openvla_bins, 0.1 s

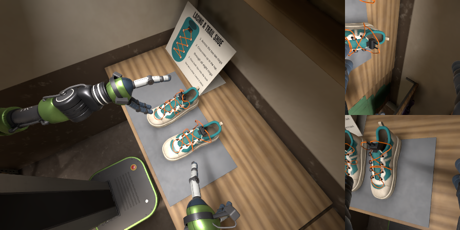R 109 209 464, 35 -24 90, 61 79 -3, 126, tips 0 -75 146, 12 74 147, -12 74 147. L -53 -64 521, 83 3 55, 46 -60 -66, 126, tips 0 75 146, 12 -74 147, -12 -73 147. Base. Camera 800, 0 -41 -91

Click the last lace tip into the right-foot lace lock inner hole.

128 128 128 128 128 128 255 128 128 128 128 128 128 128 128 128 128 129 128 128 128 128 255 128 128 128 128 128 128 128 128 128 128 128 128
